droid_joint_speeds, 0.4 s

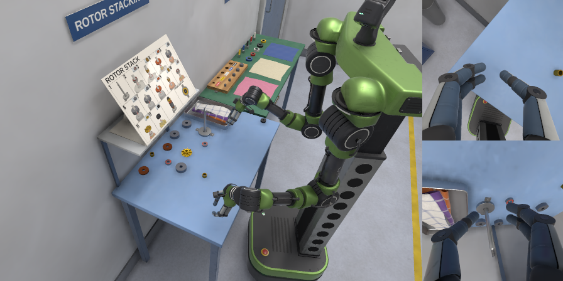R joints 9 -15 134 -29 -88 -93, 442 -301 134, 48 13 -87, 0 99 14, 47, tips 0 -33 146, 12 31 147, -12 32 147. L joints 23 -13 124 50 -90 82, 465 264 107, 47 0 -88, 23 -97 12, 24, tips 0 21 146, 12 -20 147, -12 -20 146. Torso joints 638. Base. Camera 444 920 1153, 6 -71 -70, -99 -10 2

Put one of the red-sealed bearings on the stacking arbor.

[0.01, -0.01, 0.01, 0.01, 0.01, -0.01, 0.62, 0.000, 0.000, 0.000, 0.000, 0.000, 0.000, 0.000, 0.000, 0.000, 0.00, -0.01, 0.01, 0.00, 0.00, 0.00, 0.81, 0.000, 0.000, 0.000, 0.000, 0.000, 0.000, 0.000, 0.000, 0.000, 0.000, 0.180, 0.171, 0.000]
